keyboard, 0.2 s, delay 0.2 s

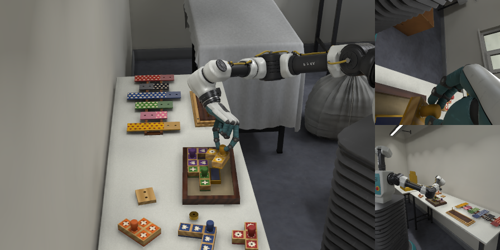R 108 907 1366, -15 87 -47, 89 -9 -45, 15, tips 15 29 124, 24 59 125, 6 60 125, -10 43 56, -22 42 51. Base. Camera 1034, 0 52 86, 100 1 0

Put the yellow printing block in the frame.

> x14 B -29 -29 3.5
